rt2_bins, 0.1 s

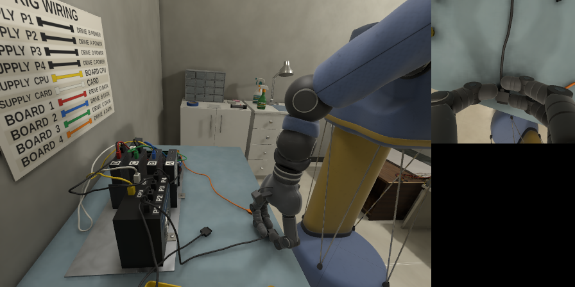R 433 -708 814, 2 -5 -100, -94 -33 -1, 10, tips 0 -20 159, 15 6 160, -15 19 160. Base. Camera 787 -901 1231, -91 9 -41, 7 100 7

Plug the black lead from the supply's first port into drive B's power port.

0 119 125 130 128 128 132 255 128 129 128 128 128 128 128 127 128 128 128 128
